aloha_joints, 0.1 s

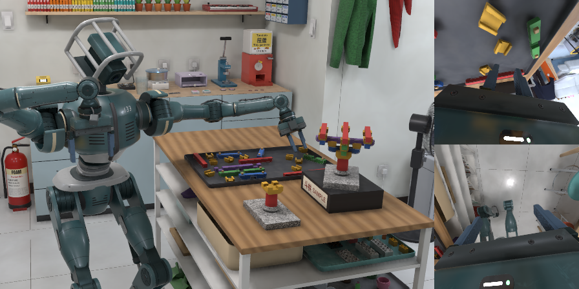R joints 128 45 -99 110 -59 98 -115, 378 -175 1024, 0 0 -100, 0 -100 0, 110. L joints 120 110 -101 66 94 -75 106, 285 764 876, 55 7 -83, 38 87 32, 33. Torso joints 265. Base. Camera 1912 -739 1551, -80 53 -29, 55 83 2
[2.098, 1.921, -1.757, 1.147, 1.638, -1.310, 1.848, 0.30, 2.232, 0.787, -1.734, 1.916, -1.030, 1.708, -2.014, 1.00, 0.265, 0.000, 0.000, 0.000]

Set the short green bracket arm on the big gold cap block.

[2.101, 1.912, -1.753, 1.074, 1.660, -1.304, 1.925, 0.30, 2.232, 0.787, -1.734, 1.917, -1.030, 1.708, -2.013, 1.00, 0.265, 0.000, 0.000, 0.000]
